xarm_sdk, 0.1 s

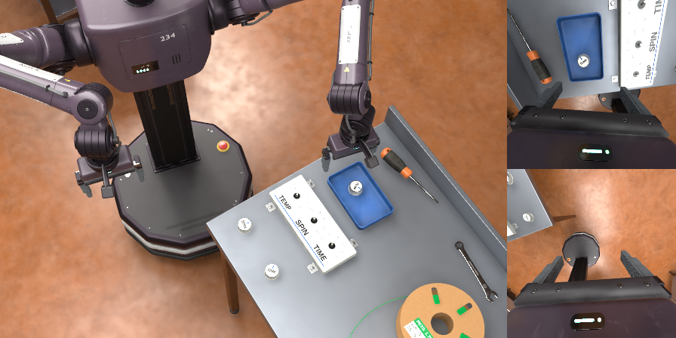R 407 -177 289, 0 0 -100, 0 -100 0, 110. L 455 388 140, 0 0 -100, 0 -100 0, 110. Base. Camera 1133 -78 1713, -42 13 -90, 32 95 -1
right.set_servo_cartesian([406.6, -177.3, 288.5, 179.9, 0.1, 0.0])
right.set_gripper_position(850)
left.set_servo_cartesian([455.1, 388.3, 140.2, 179.9, -0.3, -0.1])
left.set_gripper_position(850)
base.move(0.0, 0.0, 0.0)

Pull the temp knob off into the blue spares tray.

finish()
